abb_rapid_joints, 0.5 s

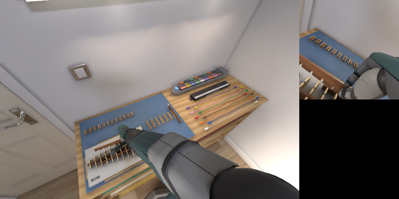R joints -90 20 122 -2 19, 31 528 944, -20 7 -98, 25 97 2, 0, tips 16 40 125, 16 55 126, 7 45 66. Torso joints 613. Base. Head 52 49. Camera -11 234 1562, 41 52 -75, 78 -62 0
MoveAbsJ [-90.3,20.5,122.1,-2.4,19.0], vmax, fine, tool0;
g_MoveTo 0.0;
Set_thumb [16.1,39.7,124.6];
Set_index [16.1,54.9,125.9];
Set_middle [6.7,44.6,66.2];
Set_torso [612.9];
Set_base [0.0,0.0,0.0];
Set_head [51.5,48.6];

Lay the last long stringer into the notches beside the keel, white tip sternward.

MoveAbsJ [-90.5,21.6,122.8,-5.0,16.5], vmax, fine, tool0;
Set_thumb [16.6,43.9,123.3];
Set_index [17.2,49.9,124.3];
Set_middle [6.7,44.1,66.6];
